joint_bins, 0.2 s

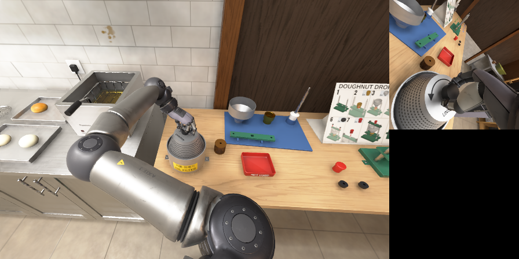R joints 99 -10 -84 89 -136 88 -85, 342 -448 191, 0 0 -100, -99 -17 0, 28, tips 12 17 104, 20 58 105, 5 58 105, -9 36 47. Torso joints 831. Base. Head -61 45. Camera 91 -72 647, 35 -62 -71, -87 -49 0

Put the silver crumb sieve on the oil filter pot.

129 156 130 102 146 172 200 42 128 125 129 128 130 129 128 130 129 128 128 128 128 128 128 128 128 128
